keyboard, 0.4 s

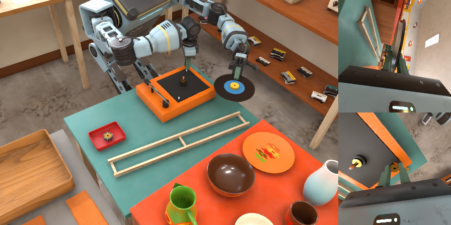R 110 933 1220, 0 100 1, -11 -1 99, 23. L 320 898 1079, -27 1 -96, 1 -100 -1, 13. Camera 1030, 2 72 69, 100 -3 0

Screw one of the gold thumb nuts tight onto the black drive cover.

R> f12 s1 x23 L> x13
